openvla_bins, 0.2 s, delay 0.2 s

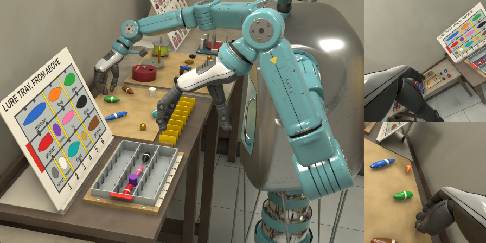R -268 -114 2129, -7 89 44, -84 18 -50, 15, tips 15 26 124, 15 68 125, 7 43 74. L 24 3 1130, -5 89 45, 100 5 2, 96, tips 15 12 123, 21 -106 124, 4 -106 125. Base. Camera 900, 5 -89 -45

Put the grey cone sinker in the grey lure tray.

128 128 128 128 128 128 31 128 131 128 128 124 128 128 128 128 128 128 128 128 128 128 255 128 128 128 128 128 128 128 128 128 128 128 128
